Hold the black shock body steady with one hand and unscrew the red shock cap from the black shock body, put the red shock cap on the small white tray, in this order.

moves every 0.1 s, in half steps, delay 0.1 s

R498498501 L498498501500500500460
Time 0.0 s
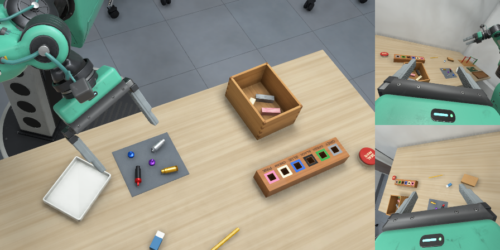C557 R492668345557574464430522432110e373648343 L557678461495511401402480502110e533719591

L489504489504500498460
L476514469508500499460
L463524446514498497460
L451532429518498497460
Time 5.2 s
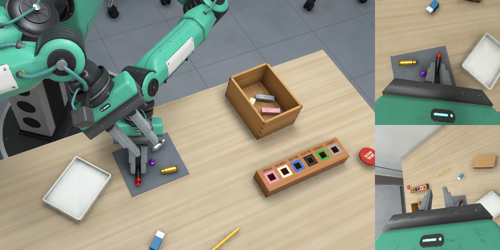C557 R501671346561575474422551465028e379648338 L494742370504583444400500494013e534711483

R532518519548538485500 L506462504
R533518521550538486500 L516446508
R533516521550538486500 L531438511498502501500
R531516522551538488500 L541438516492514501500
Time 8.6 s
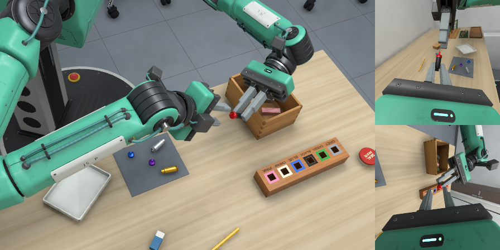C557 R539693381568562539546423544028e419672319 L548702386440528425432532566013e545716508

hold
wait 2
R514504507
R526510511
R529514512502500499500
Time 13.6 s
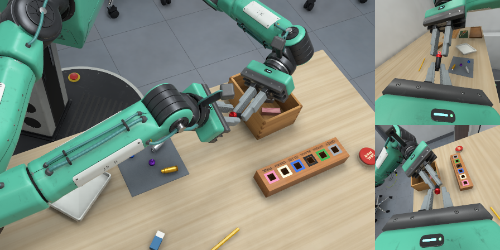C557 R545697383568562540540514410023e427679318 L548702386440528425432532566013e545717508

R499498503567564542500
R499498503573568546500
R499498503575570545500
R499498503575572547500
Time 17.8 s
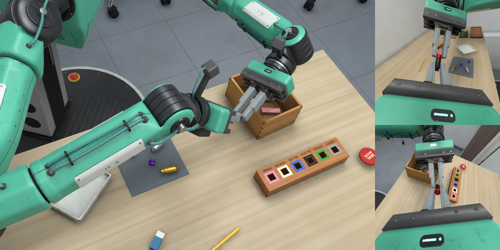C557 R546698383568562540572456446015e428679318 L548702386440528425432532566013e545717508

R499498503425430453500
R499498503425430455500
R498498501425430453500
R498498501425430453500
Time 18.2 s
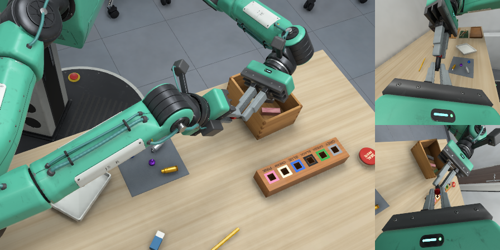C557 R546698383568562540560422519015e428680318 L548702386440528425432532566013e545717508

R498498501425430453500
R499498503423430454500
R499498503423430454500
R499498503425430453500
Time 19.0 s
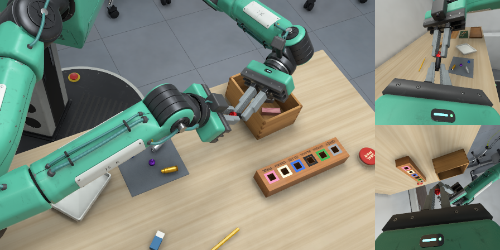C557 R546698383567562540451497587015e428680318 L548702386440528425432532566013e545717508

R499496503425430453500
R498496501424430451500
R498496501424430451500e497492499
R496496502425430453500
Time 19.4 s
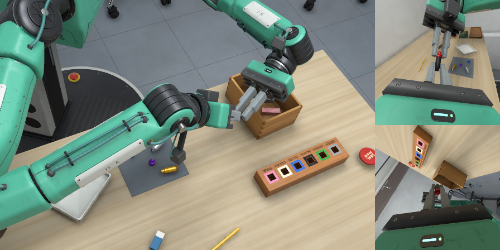C557 R546698383568562540426556538015e428680318 L548702386440528425432532566013e545717508

R496496502425430453500
R496498502425430453500
R496496502425430453500
R496496502425430453500
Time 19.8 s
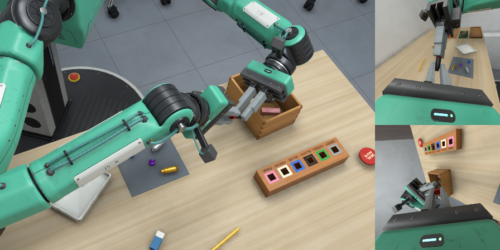C557 R546698383567562540450578463015e428679318 L548702386440528425432532566013e545717508

R496496502426430452500
R496496502426430452500
R496496502424430451500
R496496502425430453500
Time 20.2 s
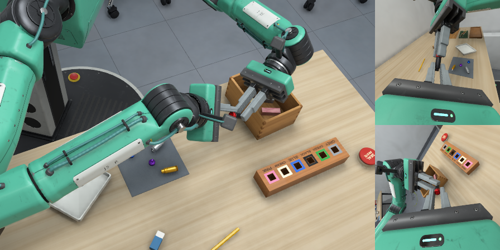C557 R545698383568562540506549413015e428679318 L548702386440528425432532566013e545717508

R496496502440444464500
R496496502471472482500
hold
hold
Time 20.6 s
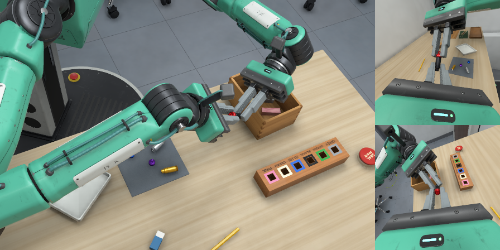C557 R545697383568562540541513410015e428679318 L548702386440528425432532566013e545717508

R496496502500500500510
R496496502500500500508
hold
hold
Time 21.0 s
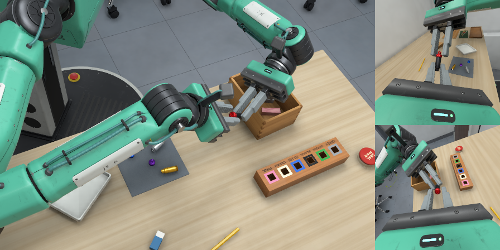C557 R545697383568562540541512410023e427679318 L548702386440528425432532566013e545717508

R498498501506506504500
R499498503532530519500
R499498503558554537500
R499498503570566545500
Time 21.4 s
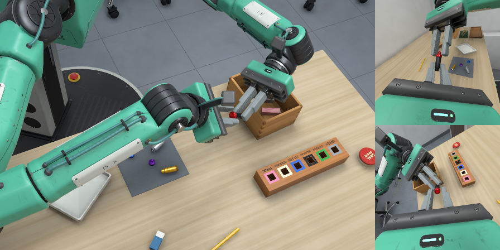C557 R545697383568562540526530408023e427679318 L548702386440528425432532566013e545716508

R499498503574570548500
R499498503575570547500
R499498503575570545500
R499498503575570545500
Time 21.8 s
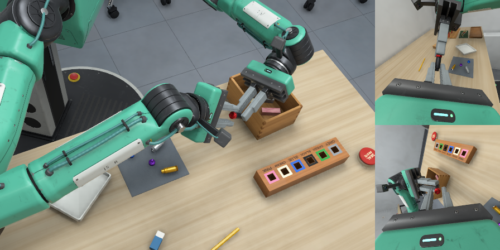C557 R545697383568562540467574441023e428679318 L548702386440528425432532566013e545716508

R499498503575570547500
R499498503574570548500
R499498503574570548500
R499498503575572547500
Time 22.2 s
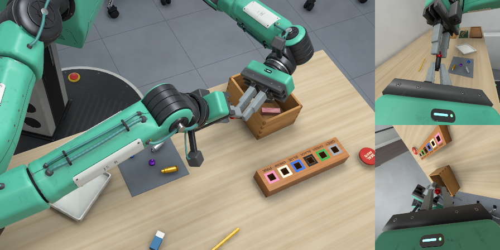C557 R545697383568562539429569513023e428679318 L548702386440528425432532566013e545716508

R499498503575570547500
R499498503575570547500
R499498503575570547500
R499498503575570547500
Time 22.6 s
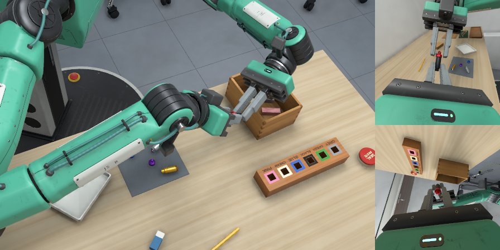C557 R546697383568562539438519576023e428680318 L548702386440528425432532566013e545716508

R497498503575570547500e502494499
R499498503575570545500
R499496503575570547500
R499500503575570547500
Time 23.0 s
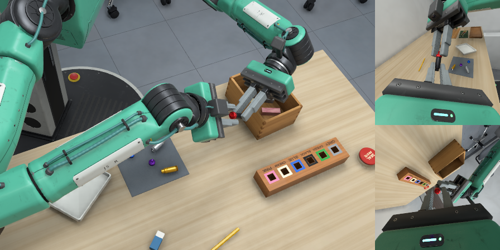C557 R546697383568562539488457589023e428679318 L548702386440528425432532566013e545717508

R499500503575570547500
R499498503575570547500
R499498503575570547500
R499498503575570547500
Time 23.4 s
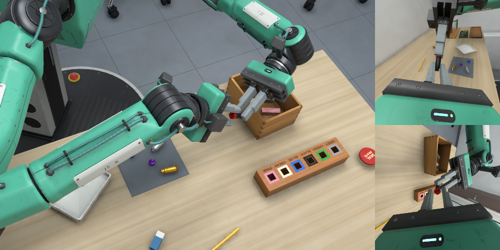C557 R546698383568562540546422543023e428679318 L548702386440528425432532566013e545717508

R499498503575570545500
R499498503575570547500
R499498503575570547500
R499498503574570548500
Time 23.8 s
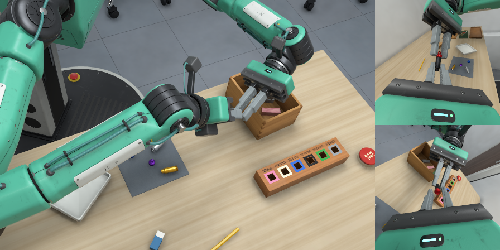C557 R546698383568562540573440469023e428679318 L548702386440528425432532566013e545717508

R499498503569566543500
R499496503544542527500
hold
R499498503503502501500
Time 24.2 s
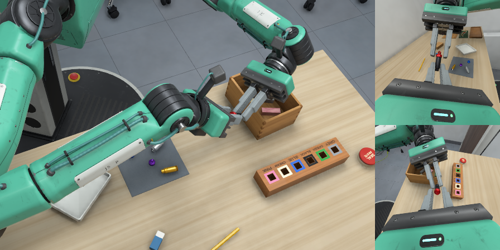C557 R546698383568562540563479425023e428680318 L548702386440528425432532566013e545717508

hold
hold
R497498503500500500477
hold
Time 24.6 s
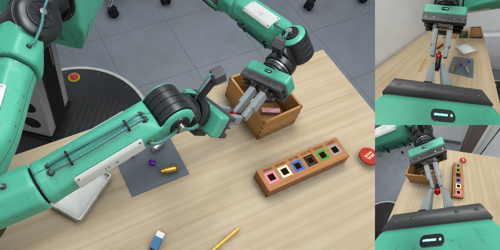C557 R546698383568562540563479425023e428680318 L548702386440528425432532566013e545717508

hold
hold
R499496503494496496500
R499496503468472481500
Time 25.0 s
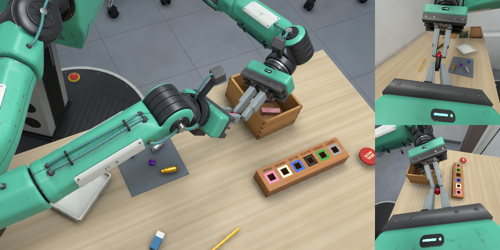C557 R546698383568562540563479425015e428680318 L548702386440528425432532566013e545717508

R499496503442444463500
R498498501427432454500
R498498501425430453500
R499498503425430453500
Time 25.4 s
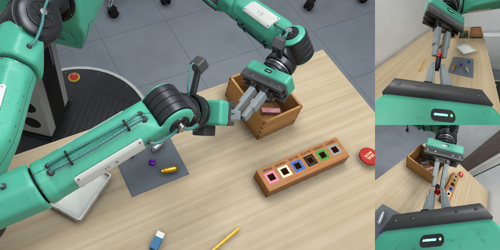C557 R546698383568562539573438472015e428680318 L548702386440528425432532566013e545717508

R499498503425430453500
R499498503425430453500
R496496502425430453500
R497496503425430453500
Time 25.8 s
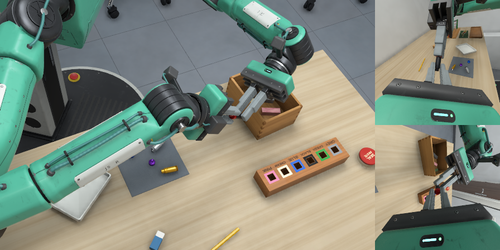C557 R546698383568562540544423545015e428680318 L548702386440528425432532566013e545717508

R499498503425430453500
R499498503425430453500
R498498501425430453500
R498498501422428452500e502492499
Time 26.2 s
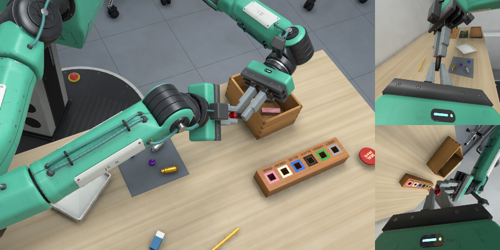C557 R546698383568562540486458590015e428680318 L548702386440528425432532566013e545717508

R499498503423430454500
R499496503425432453500
R496498502425430453500
R496498502425430453500
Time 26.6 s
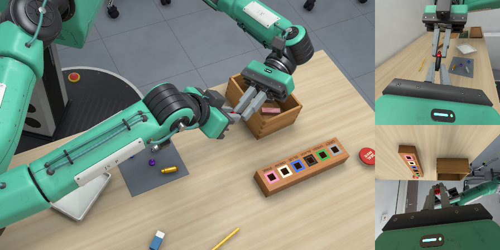C557 R546698383568562540437522575015e428679318 L548702386440528425432532566013e545717508

R498498501425430453500
R498496501425430453500
R498496501425430453500
R496496502424430451500
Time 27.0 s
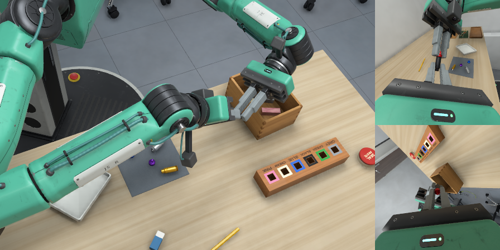C557 R546698383568562540430570511015e428679318 L548702386440528425432532566013e545717508

R496496502425430453500
R496496502425430453500
R498496501425430453500
R496496502424430451500
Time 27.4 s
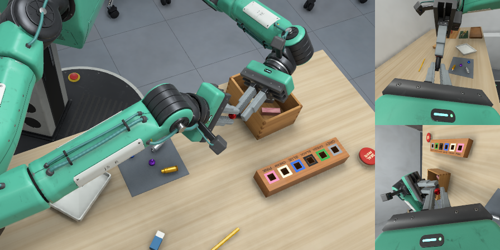C557 R545697383568562540469573439015e428679318 L548702386440528425432532566013e545717508

R496494500425430453500
R496494500425430453500
R496496502430434455500
R496496502456460473500
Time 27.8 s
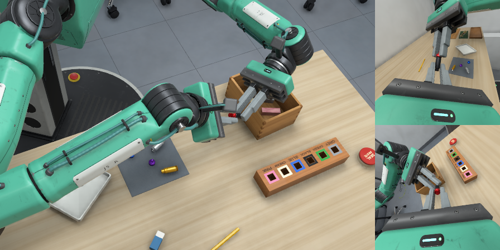C557 R545697383568562540528528408015e428679318 L548702386440528425432532566013e545717508

R496496502483486490500
hold
hold
R499498503500500500500
hold
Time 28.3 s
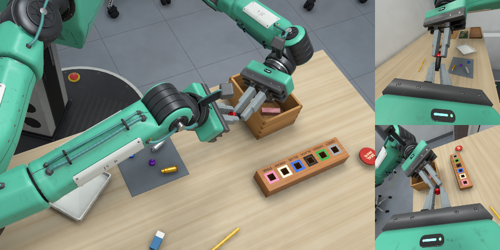C557 R545697383568562539541512410015e428679318 L548702386440528425432532566013e545717508

hold
hold
R499498503
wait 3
R496496502500500500510
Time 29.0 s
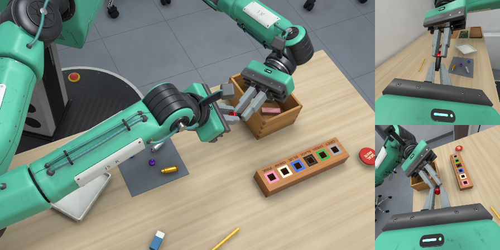C557 R546698383568562539541512410015e428680318 L548702386440528425432532566013e545717508

R496496502500500500508
hold
R499498503520518511500
R498496501549546530500
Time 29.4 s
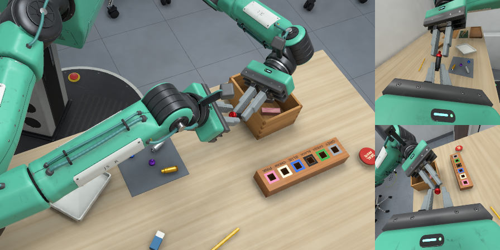C557 R545697383568562540540514409023e428679318 L548702386440528425432532566013e545717508

R496496500569564543500
R496496502575570545500
R499498503575572547500
R499498503574570548500
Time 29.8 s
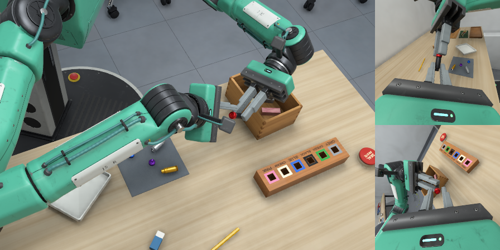C557 R545697383568562540487563424023e427679318 L548702386440528425432532566013e545717508

R499498503575570547500
R499498503575570547500
R499498503575570545500
R499498503575570547500
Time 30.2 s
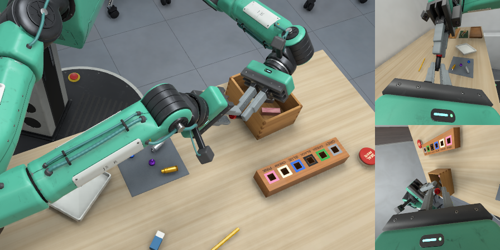C557 R545697383568562540438577487023e427679318 L548702386440528425432532566013e545717508

R499498503575570547500
R499498503575570547500
R499498503574570548500
R499498503575570547500
